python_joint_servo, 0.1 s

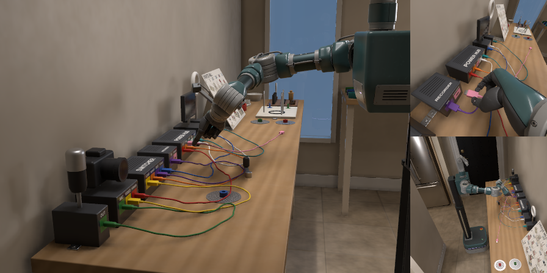R joints 81 20 -99 94 -137 109 -7, 603 -70 107, 54 1 -84, 2 -100 0, 5, tips 16 33 124, 17 60 125, 7 45 62, -10 43 56, -22 42 51. Torso joints 741. Base. Camera 358 1336 454, 15 -96 -23, -99 -15 -2
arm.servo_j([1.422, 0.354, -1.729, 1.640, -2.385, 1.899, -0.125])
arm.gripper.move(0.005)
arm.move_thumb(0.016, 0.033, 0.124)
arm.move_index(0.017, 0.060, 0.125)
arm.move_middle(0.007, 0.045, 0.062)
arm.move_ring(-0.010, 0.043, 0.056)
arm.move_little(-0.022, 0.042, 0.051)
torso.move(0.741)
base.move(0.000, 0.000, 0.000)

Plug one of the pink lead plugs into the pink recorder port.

arm.servo_j([1.444, 0.268, -1.814, 1.462, -2.285, 1.836, -0.063])
arm.gripper.move(0.000)
arm.move_thumb(0.018, 0.051, 0.118)
arm.move_index(0.018, 0.042, 0.118)
arm.move_ring(-0.011, 0.043, 0.056)
arm.move_little(-0.021, 0.041, 0.051)
